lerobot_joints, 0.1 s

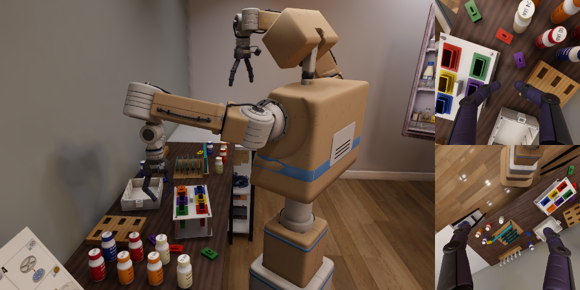R joints 159 -10 -146 67 -67 85 58, 379 -135 513, 2 0 -100, 0 100 0, 126, tips 0 -74 146, 0 74 147. L joints 109 40 -124 98 -72 15 34, 374 344 155, -11 3 -99, 35 94 -1, 23, tips 0 20 146, 0 -19 147. Torso joints 608. Base. Camera -380 870 683, 63 -70 -35, -75 -67 -1
{"right_j1.pos": 159.1, "right_j2.pos": -10.2, "right_j3.pos": -146.2, "right_j4.pos": 67.3, "right_j5.pos": -67.0, "right_j6.pos": 85.3, "right_j7.pos": 58.0, "right_grip.pos": 100, "right_thumb_x.pos": 0.0, "right_thumb_y.pos": -74.4, "right_thumb_z.pos": 146.1, "right_index_x.pos": 0.0, "right_index_y.pos": 73.7, "right_index_z.pos": 146.7, "left_j1.pos": 108.6, "left_j2.pos": 40.0, "left_j3.pos": -123.5, "left_j4.pos": 98.3, "left_j5.pos": -72.1, "left_j6.pos": 14.7, "left_j7.pos": 34.4, "left_grip.pos": 18, "left_thumb_x.pos": 0.0, "left_thumb_y.pos": 20.3, "left_thumb_z.pos": 145.6, "left_index_x.pos": 0.0, "left_index_y.pos": -19.4, "left_index_z.pos": 146.5, "t1.pos": 607.6, "forward.pos": 0.0, "left.pos": 0.0, "turn_left.pos": 0.0}

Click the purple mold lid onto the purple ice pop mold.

{"right_j1.pos": 159.0, "right_j2.pos": -10.1, "right_j3.pos": -146.2, "right_j4.pos": 67.3, "right_j5.pos": -67.0, "right_j6.pos": 85.2, "right_j7.pos": 57.9, "right_grip.pos": 100, "right_thumb_x.pos": 0.0, "right_thumb_y.pos": -74.4, "right_thumb_z.pos": 146.1, "right_index_x.pos": 0.0, "right_index_y.pos": 73.6, "right_index_z.pos": 146.8, "left_j1.pos": 105.1, "left_j2.pos": 48.5, "left_j3.pos": -125.0, "left_j4.pos": 100.6, "left_j5.pos": -68.0, "left_j6.pos": 7.7, "left_j7.pos": 35.2, "left_grip.pos": 19, "left_thumb_x.pos": 0.0, "left_thumb_y.pos": 19.7, "left_thumb_z.pos": 145.7, "left_index_x.pos": 0.0, "left_index_y.pos": -18.9, "left_index_z.pos": 146.0, "t1.pos": 607.6, "forward.pos": -0.1, "left.pos": 0.0, "turn_left.pos": 0.0}
